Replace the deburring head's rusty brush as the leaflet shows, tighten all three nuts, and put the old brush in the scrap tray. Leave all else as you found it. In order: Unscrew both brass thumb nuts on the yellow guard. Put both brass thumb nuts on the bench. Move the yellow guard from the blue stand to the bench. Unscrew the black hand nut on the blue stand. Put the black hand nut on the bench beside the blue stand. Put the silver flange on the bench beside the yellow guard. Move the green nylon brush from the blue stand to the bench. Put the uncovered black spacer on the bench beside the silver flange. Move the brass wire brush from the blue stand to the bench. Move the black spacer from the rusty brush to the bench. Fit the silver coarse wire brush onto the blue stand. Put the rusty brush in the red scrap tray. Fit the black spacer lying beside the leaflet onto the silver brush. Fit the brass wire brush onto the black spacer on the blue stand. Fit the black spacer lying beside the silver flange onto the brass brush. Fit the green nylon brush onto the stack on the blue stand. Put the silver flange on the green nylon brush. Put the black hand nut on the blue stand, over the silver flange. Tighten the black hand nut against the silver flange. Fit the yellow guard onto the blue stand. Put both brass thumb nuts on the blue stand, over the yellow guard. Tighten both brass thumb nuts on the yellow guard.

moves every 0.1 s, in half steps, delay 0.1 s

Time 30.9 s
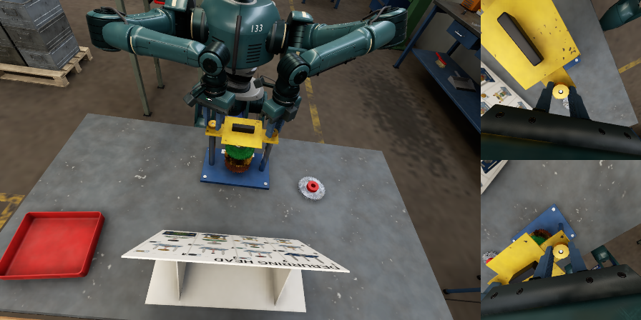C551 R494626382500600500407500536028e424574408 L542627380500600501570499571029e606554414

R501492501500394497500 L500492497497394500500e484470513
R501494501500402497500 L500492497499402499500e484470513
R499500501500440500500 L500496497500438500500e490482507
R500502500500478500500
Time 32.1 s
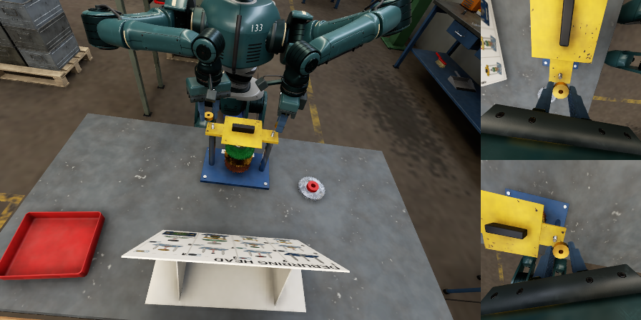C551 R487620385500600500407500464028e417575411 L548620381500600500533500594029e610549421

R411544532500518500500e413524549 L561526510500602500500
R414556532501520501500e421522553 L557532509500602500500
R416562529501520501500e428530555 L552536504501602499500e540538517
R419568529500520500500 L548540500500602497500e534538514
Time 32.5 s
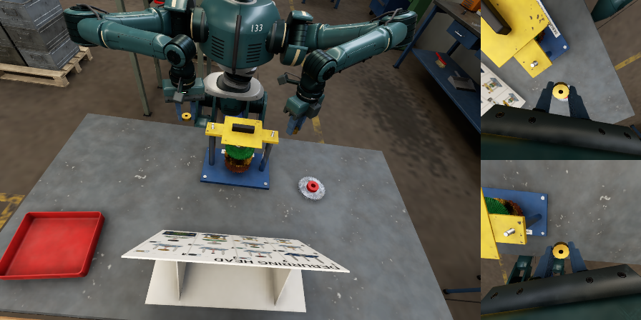C551 R470629391500600500403500476028e403578419 L559625383500600500584500554029e619557424

R425576527500520500500 L540546497499602499500e528538511
R433582524501520501500 L535550496500602500500e524538507
R445588521500520503500 L528554492500602500500e516534501
R453596518499520501500 L520560486500602500500e507532493
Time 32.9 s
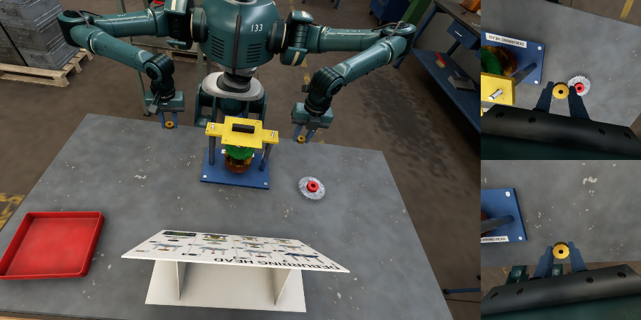C551 R455646396500600501400500491028e390587431 L568635382500600500598500482029e626565426

R466600511500518500500 L510564482499602499500e499530484
R479598507500516500500 L502566479499598499500e490526476
R492586503500512500500 L490576473500582500500e482528465
R499564501500508500500 L479584470500558500500e468526453
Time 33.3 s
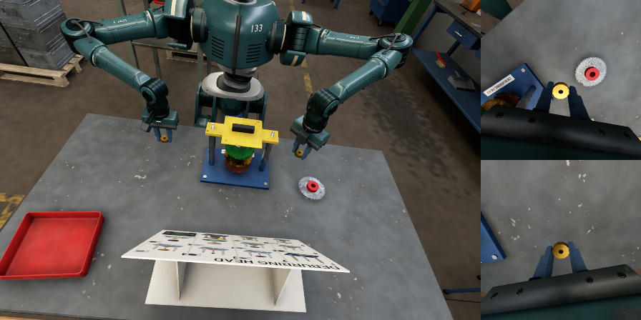C551 R449669399500600501400500504028e387597437 L569652377500600501556500417029e624574421

R503544500 L472588469500530500500
R501532501500502500500 L469588472
R500516500 L475576480e469542463
L486558489e486544480
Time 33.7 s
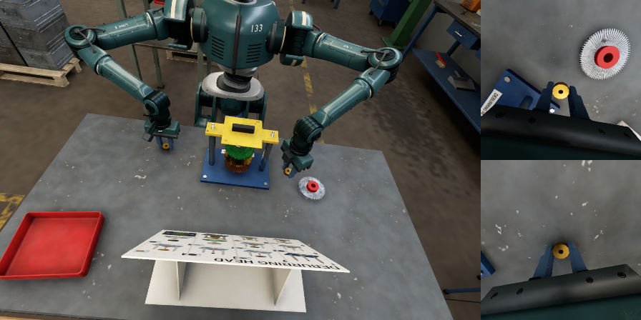C551 R449676399500600501400500506028e388600436 L563668372500600501544501410029e618579413

L494544494
L499530499
L500514500
hold
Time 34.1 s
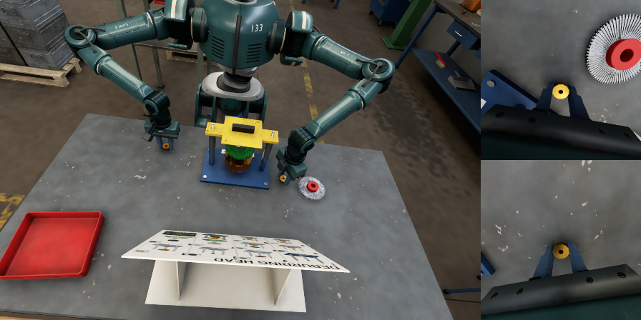C551 R449676399500600501400500506028e388600436 L562677371500600501545500411029e615586410

hold
R500502500500500500516 L500500500500500500516
R500500500
hold
L500498500
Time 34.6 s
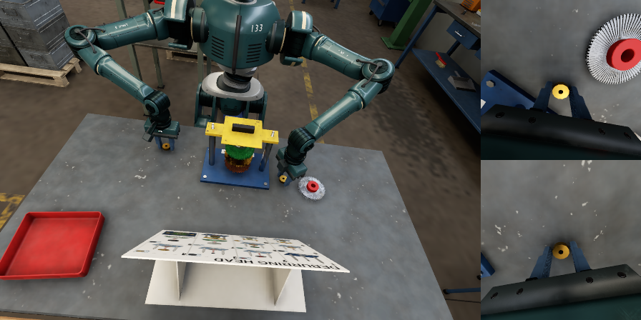C551 R449676399500600501400500506044e388600436 L562677371500600500545500411043e615586410

hold
hold
hold
R499482499 L500482500
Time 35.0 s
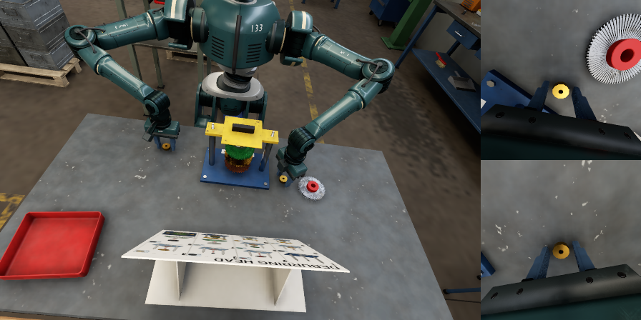C551 R449676399500600501400500506044e388600436 L562677371500600500545500411045e615586410

R501462499500500500540 L503466500
R511442506500500500540 L516460504
R524430513500500500540 L532462513
R537420514500500500534 L549454519
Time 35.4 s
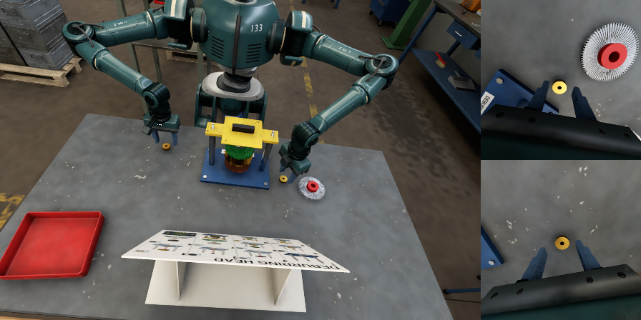C551 R451665400500600500400500507065e387596436 L566669372500600500545500411045e620583414

R548416517 L556444520
R555414516e524460465 L538440513e527494533
R559414514 L508442503e508476517
R561418510 L472444491500500500500
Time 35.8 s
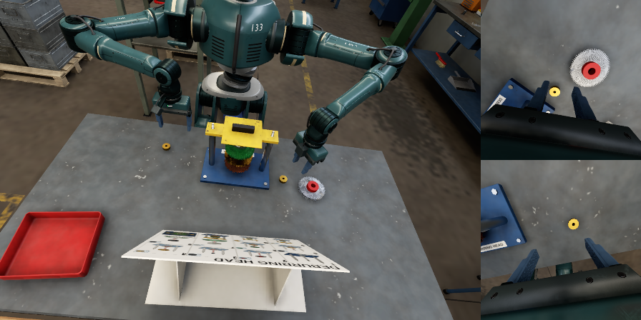C551 R461648403500600500400500507090e390590431 L573658375500600500545500411045e627581421

R564424507 L448446481
R571424500e557454449 L446456480
R575428496e564450451 L462472487
R579434489 L479486493
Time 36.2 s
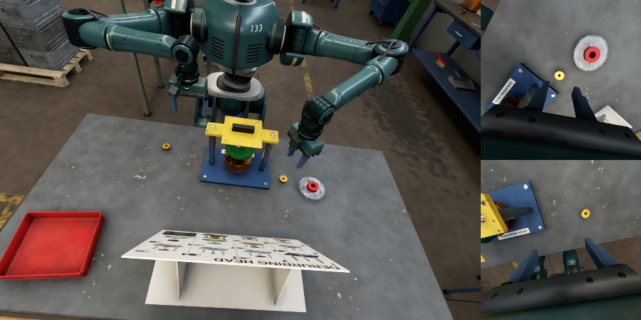C551 R475632404500600500400500507090e400582421 L564648372500600500545500411045e621574417

R581442482 L493496499
R585450472
R585458464
R585468452
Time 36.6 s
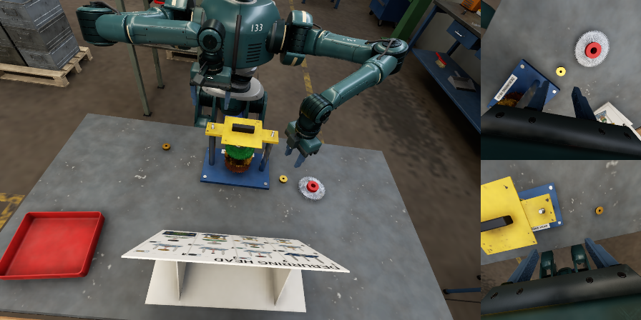C551 R495619398500600501400500507090e422572409 L562647371500600500545500411045e619573416

R584478445
R581488440
R572496440e581492485
R555500448
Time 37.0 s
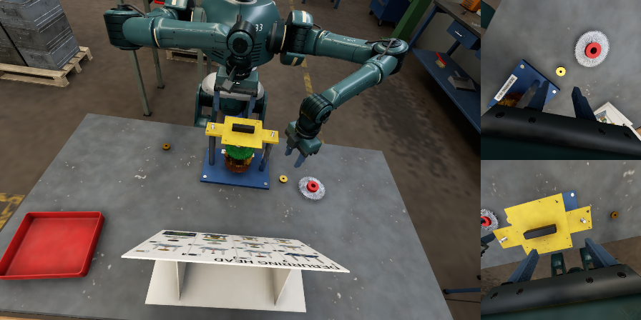C551 R511615387500600501400499507090e436570404 L562647371500600500545500411045e619573416

R538498462
R518500479
hold
hold
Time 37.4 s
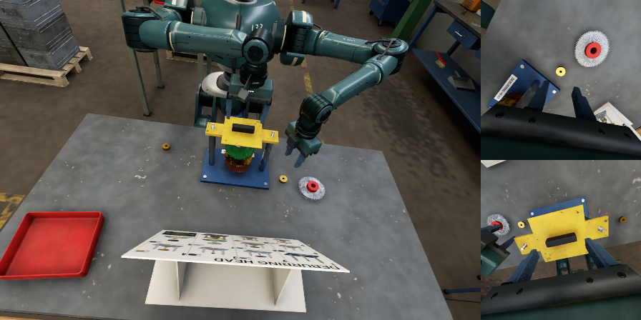C551 R518615381500600501400500507090e447570403 L562647371500600500545500411045e619573416

hold
R500500500
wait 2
R500518500
R499536499
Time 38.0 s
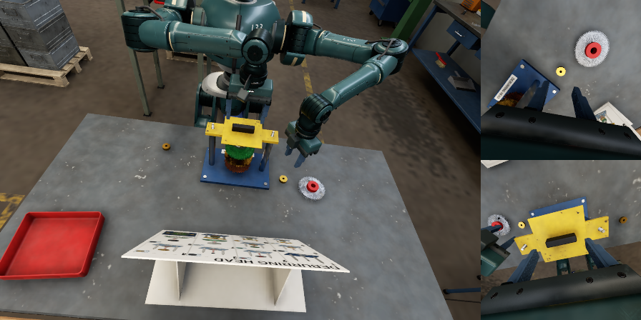C551 R518615381500600500400500507090e447570403 L562647371500600500545500411045e619573416

R499544499
R499542499500498500500
R500532500
R500522500
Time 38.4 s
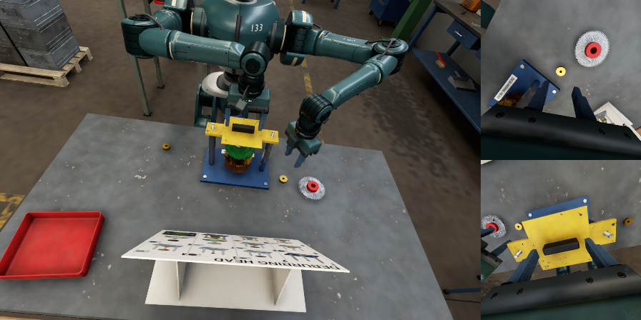C551 R518623380500600500400500506090e446574402 L562647371500600500545500411045e619573416

R500510500
R500504500
hold
R500500500500500500468
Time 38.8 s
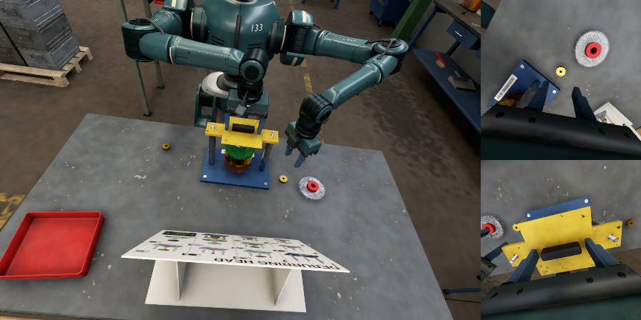C551 R517626380500600500400500506090e446575402 L562647371500600500545500411045e619573416

hold
hold
hold
hold
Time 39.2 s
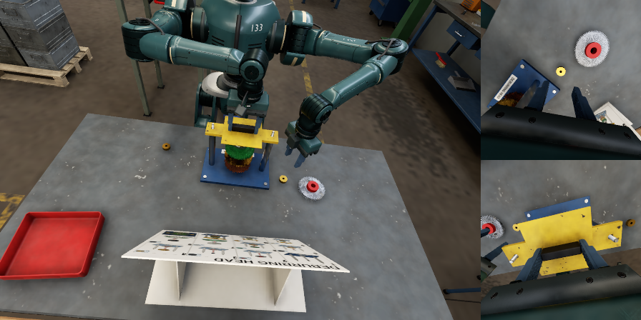C551 R517626380500600500400500506070e446575402 L562647371500600500545500411045e619573416

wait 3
R500482500
R500466500
R501452501
R497446500
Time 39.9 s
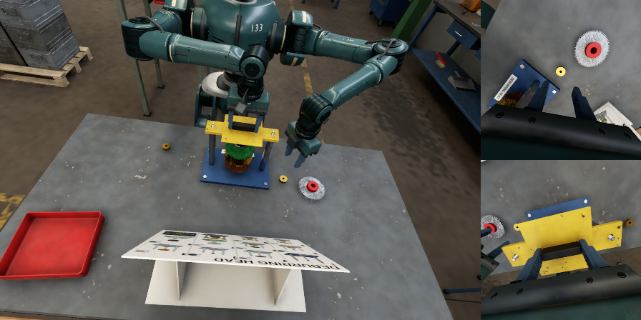C551 R517622380500600500400500506069e446573402 L562647371500600500545500411045e619573416

R484440493
R466438486
R438450474
R418464466
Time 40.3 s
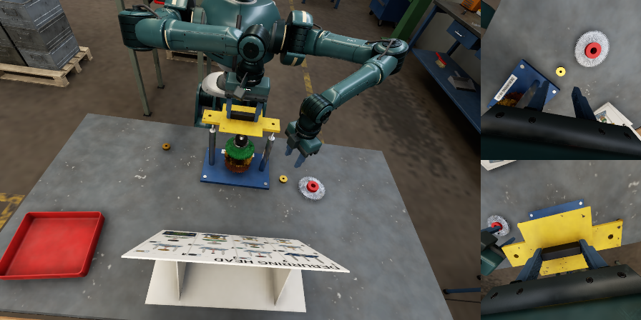C551 R513610378500600500400500506069e442568404 L562647371500600500545500411045e619573416

R405482461
R405498461
R407514463
R407528463500502500500e436518518
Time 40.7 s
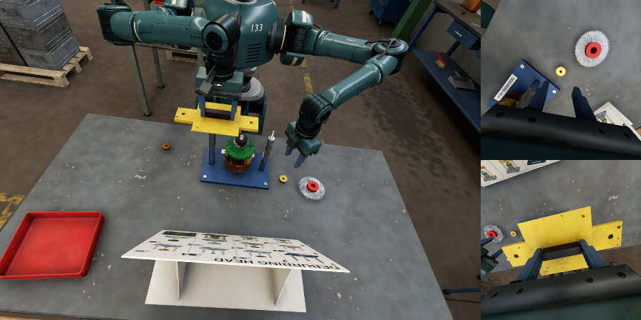C551 R493608370500600500400500506069e428570407 L562647371500600500545500411045e619573416

R412540466e442522518
R417548467e450526515
R424558469
R429568471
